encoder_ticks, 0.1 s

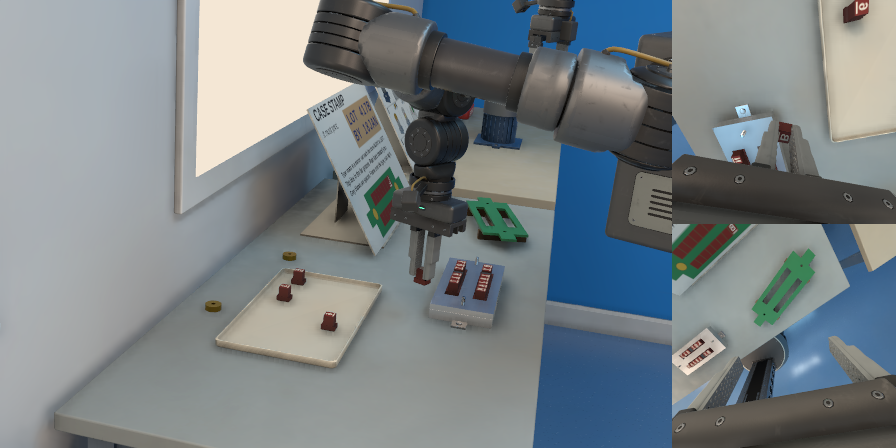R joints -35 140 50 110 -76 37 150, 466 -341 332, 0 0 -100, 0 -100 0, 110. L joints 100 24 -111 127 -71 -3 98, 408 166 79, 0 0 -100, 100 -5 0, 15. Torso joints 766. Camera -222 1287 561, 55 -77 -31, -80 -60 7
1647,3643,2612,3302,1183,2465,3757,110,3187,2318,781,3488,1245,2018,3158,15,766

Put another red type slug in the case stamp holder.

1647,3645,2613,3302,1183,2466,3758,110,3159,2232,804,3490,1237,2003,3482,10,766
